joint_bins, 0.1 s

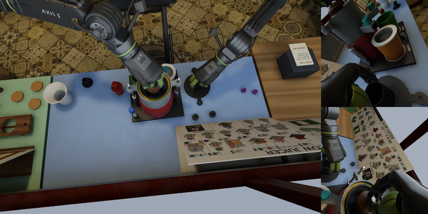R joints 120 29 -108 103 99 -48 28, 478 -4 1018, -1 0 -100, 68 73 -1, 5, tips 15 36 124, 24 57 125, 6 56 125, -10 43 56, -22 42 51. L joints 90 66 -107 115 97 -40 -22, 418 199 831, -1 0 -100, -44 90 0, 45, tips 15 -16 124, 24 -76 126, 6 -76 125, -10 -42 56, -22 -41 51. Torso joints 352. Base. Camera 722 1 1513, -29 2 -96, 13 99 -2

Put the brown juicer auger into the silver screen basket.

128 128 128 128 128 128 128 0 128 128 128 128 128 128 128 128 128 128 128 128 128 128 128 128 128 128 128 128 128 128 80 128 128 128 128 128 128 128 128 128 128 128 128 128 128 128 128 128 128 128
